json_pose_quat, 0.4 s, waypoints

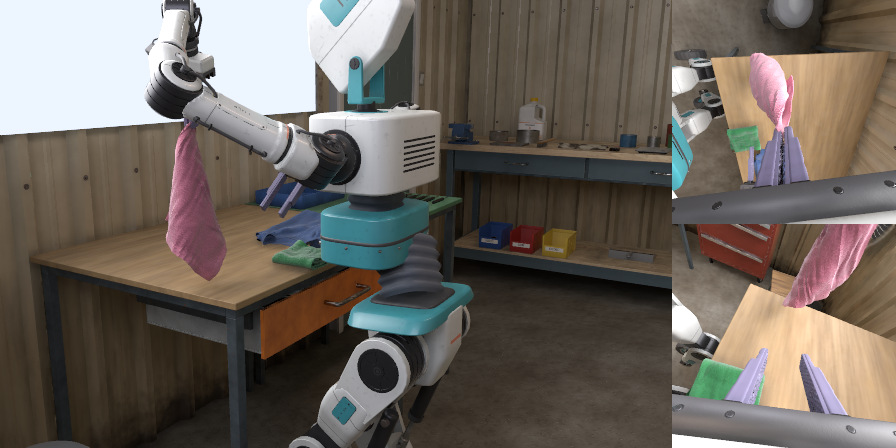R 391 -67 954, 12 72 -68, 97 6 23, 49. L 434 189 1201, 22 -31 -93, 97 12 19, 3. Base. Camera -670 1351 1303, 51 -83 -22, -85 -52 0
{"right": {"position": [0.391, -0.067, 0.954], "rotation": [0.203, -0.596, -0.698, -0.341], "gripper": 0.049}, "left": {"position": [0.434, 0.189, 1.201], "rotation": [0.186, 0.661, 0.725, -0.041], "gripper": 0.003}, "base": [0.000, 0.000, 0.000]}

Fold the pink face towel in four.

{"right": {"position": [0.391, -0.064, 0.954], "rotation": [0.234, -0.598, -0.676, -0.361]}, "left": {"position": [0.435, 0.189, 1.202], "rotation": [0.184, 0.757, 0.626, -0.023], "gripper": 0.005}}
